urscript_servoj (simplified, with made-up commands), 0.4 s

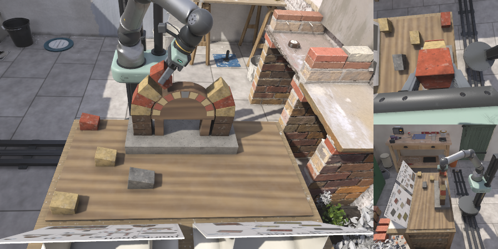R joints -23 35 10 59 -32 102 120, 576 176 339, 0 -51 -86, -100 0 0, 56. Torso joints 497. Base. Camera 1344 181 858, -71 9 -70, 6 100 7
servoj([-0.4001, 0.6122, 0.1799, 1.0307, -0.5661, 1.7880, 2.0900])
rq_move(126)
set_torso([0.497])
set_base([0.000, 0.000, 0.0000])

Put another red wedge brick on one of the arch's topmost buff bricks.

servoj([-0.3938, 0.6058, 0.1748, 1.0867, -0.5571, 1.7445, 2.1159])
rq_move(149)
